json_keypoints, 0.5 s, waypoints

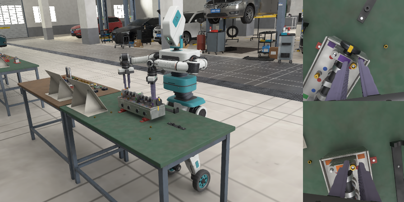R 386 -290 184, -1 0 -100, -94 34 1, 21. L 442 120 185, 0 0 -100, 79 61 0, 22. Base. Camera 1668 1564 763, -61 -73 -30, -76 65 -5
{"right": {"points": [386.8, -290.1, 304.3, 405.1, -297.1, 184.2, 366.6, -283.1, 184.5]}, "left": {"points": [442.4, 119.1, 305.0, 458.7, 132.4, 185.0, 425.3, 107.0, 185.0]}, "base": [0.0, 0.0, 0.000]}

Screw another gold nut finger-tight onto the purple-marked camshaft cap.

{"right": {"points": [386.7, -289.7, 304.6, 406.4, -288.5, 184.5, 365.5, -291.7, 184.8]}, "left": {"points": [442.7, 118.8, 305.8, 451.8, 137.2, 185.8, 432.3, 101.1, 185.8]}, "base": [-0.5, -0.1, 0.000]}
